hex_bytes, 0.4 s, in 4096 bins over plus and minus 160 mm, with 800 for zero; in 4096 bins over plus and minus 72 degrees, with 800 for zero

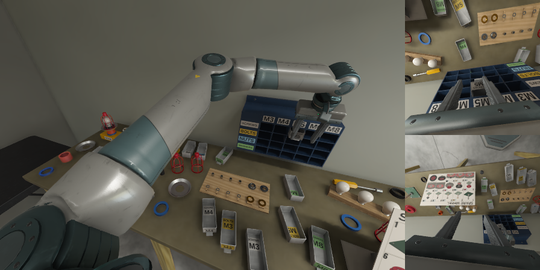R 400 147 94, 29 87 41, -81 -1 58, 68. L 393 364 520, 12 94 31, -94 0 35, 60. Base. Head 38 34. Camera 630, 0 56 83, 100 0 0

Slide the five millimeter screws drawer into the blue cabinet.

8038057FC8008008007807217FB8728057327FB880800800800800800
